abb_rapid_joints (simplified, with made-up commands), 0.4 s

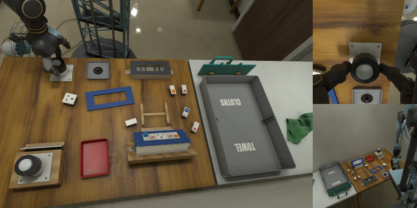R joints -7 37 -6 138 32 6 135, 482 9 69, 0 0 -100, -97 -26 0, 54, tips 0 -40 176, 30 100 174, 0 38 179, -30 101 174. Torso joints 587. Camera 894 406 719, -46 6 -89, -18 97 16
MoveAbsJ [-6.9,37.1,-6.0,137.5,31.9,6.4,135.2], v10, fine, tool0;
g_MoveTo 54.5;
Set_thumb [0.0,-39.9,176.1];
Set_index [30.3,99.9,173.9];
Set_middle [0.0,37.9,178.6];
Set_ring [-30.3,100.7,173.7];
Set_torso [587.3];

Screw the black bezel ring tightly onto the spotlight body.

MoveAbsJ [-6.3,37.0,-5.4,137.5,28.3,6.3,130.6], v10, fine, tool0;
g_MoveTo 56.5;
Set_thumb [0.0,-41.0,176.1];
Set_index [30.3,100.3,173.6];
Set_middle [0.0,39.0,178.6];
Set_ring [-30.3,101.6,173.7];
